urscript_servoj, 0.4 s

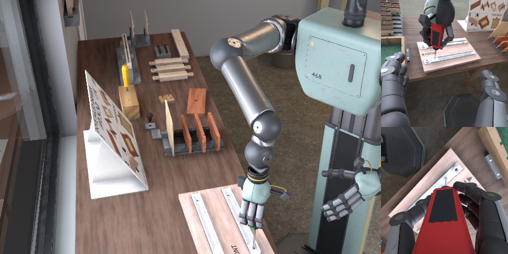R joints 100 -2 -114 74 -70 18 148, 545 39 155, -3 0 -100, 95 31 -3, 36, tips 0 -25 144, 23 24 146, 0 29 146, -23 27 146. L joints -16 47 23 138 -67 3 157, 417 186 251, 46 -75 -47, -81 -57 12, 126, tips 0 76 145, 23 -74 147, 0 -74 147, -23 -74 147. Torso joints 785. Base. Camera 1474 696 1204, -60 -59 -55, -69 72 -2
servoj([1.7509, -0.0275, -1.9885, 1.2935, -1.2180, 0.3179, 2.5880]) # right
rq_move(182) # right
set_thumb([0.000, -0.025, 0.144]) # right
set_index([0.023, 0.024, 0.146]) # right
set_middle([0.000, 0.029, 0.146]) # right
set_ring([-0.023, 0.027, 0.146]) # right
servoj([-0.2837, 0.8205, 0.4048, 2.4137, -1.1633, 0.0455, 2.7439]) # left
rq_move(0) # left
set_thumb([0.000, 0.076, 0.145]) # left
set_index([0.023, -0.074, 0.147]) # left
set_middle([0.000, -0.074, 0.147]) # left
set_ring([-0.023, -0.074, 0.147]) # left
set_torso([0.785])
set_base([0.000, 0.000, 0.0000])

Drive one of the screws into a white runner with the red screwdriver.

servoj([1.7300, -0.0271, -1.9976, 1.2878, -1.2063, 0.3061, 2.5951]) # right
rq_move(212) # right
set_thumb([0.000, 0.005, 0.130]) # right
set_index([0.023, 0.005, 0.140]) # right
set_middle([0.000, 0.019, 0.143]) # right
set_ring([-0.023, 0.008, 0.141]) # right
servoj([-0.2778, 0.8232, 0.4008, 2.4106, -1.1634, 0.0459, 2.7468]) # left
set_torso([0.784])
set_base([0.000, 0.000, 0.0001])
